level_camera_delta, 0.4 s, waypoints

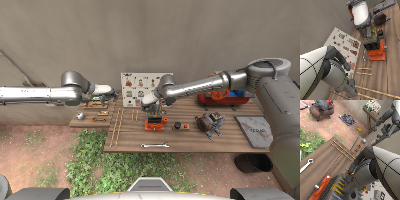R -2 563 398, 8 100 5, -100 8 -4, 1, tips 18 39 121, 18 64 124, 7 47 73, -11 44 65. L -233 503 415, 0 100 0, -79 0 -61, 13, tips 16 -30 122, 18 -72 123, 7 -47 80, -11 -43 71. Base. Head 0 49. Camera 781, 0 75 66, 100 0 0

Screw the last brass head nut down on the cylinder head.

R501502497507593506499t501514496i503485492m500501496r500502496 L501500501500500500501t500501500i500500500m499500500r500500500 B500500500
